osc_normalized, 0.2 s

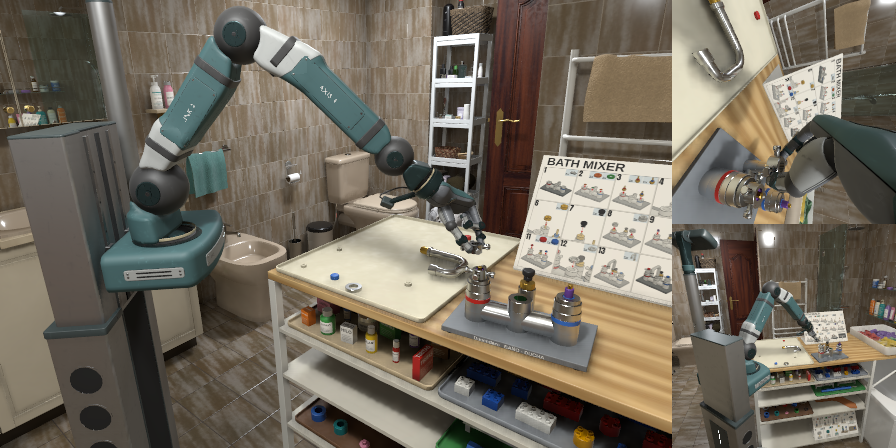R 683 -109 1031, 30 -52 -80, 86 50 0, 11, tips 15 29 125, 16 65 125, 6 45 63. Base. Camera 358 -923 1359, 6 95 -31, 100 -8 -4

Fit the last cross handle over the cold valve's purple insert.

[0.175, -0.211, 0.051, 0.003, -0.001, -0.070, 1.00, 0.000, 0.000, 0.000, 0.000, 0.000, 0.000, 0.000, 0.000, 0.000, 0.000, 0.000, 0.000]
